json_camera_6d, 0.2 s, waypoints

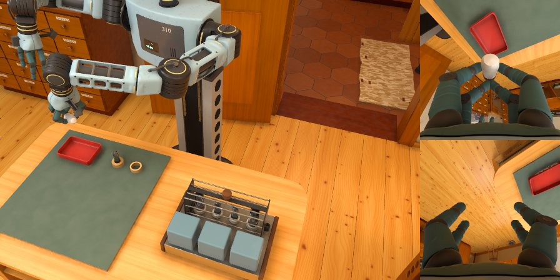R -608 -247 1260, -15 78 61, 64 55 -53, 80, tips 19 -48 131, 19 48 131, -19 48 131, -19 -48 131. L -449 -82 1152, -22 47 86, -75 48 -46, 19, tips 18 17 130, 19 -18 130, -19 -4 130, -19 4 130. Base. Camera 976, 0 -69 -72
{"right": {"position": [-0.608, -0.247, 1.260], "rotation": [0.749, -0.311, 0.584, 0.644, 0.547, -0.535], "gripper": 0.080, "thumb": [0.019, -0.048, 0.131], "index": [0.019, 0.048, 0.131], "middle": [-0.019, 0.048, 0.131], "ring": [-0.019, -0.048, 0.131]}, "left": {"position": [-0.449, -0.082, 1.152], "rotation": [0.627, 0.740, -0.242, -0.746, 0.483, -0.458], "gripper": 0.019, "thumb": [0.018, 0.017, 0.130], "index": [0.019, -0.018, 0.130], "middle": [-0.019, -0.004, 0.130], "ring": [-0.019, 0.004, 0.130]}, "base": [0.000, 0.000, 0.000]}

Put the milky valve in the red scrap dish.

{"right": {"position": [-0.607, -0.247, 1.260], "rotation": [0.749, -0.311, 0.585, 0.644, 0.548, -0.534], "gripper": 0.079, "thumb": [0.018, -0.048, 0.131], "index": [0.019, 0.048, 0.131], "middle": [-0.019, 0.048, 0.131], "ring": [-0.019, -0.048, 0.131]}, "left": {"position": [-0.449, -0.079, 1.155], "rotation": [0.634, 0.739, -0.228, -0.737, 0.488, -0.467], "gripper": 0.004, "thumb": [0.019, -0.019, 0.106], "index": [0.020, 0.030, 0.090], "middle": [-0.019, 0.039, 0.083], "ring": [-0.019, -0.039, 0.082]}, "base": [0.000, 0.000, 0.000]}
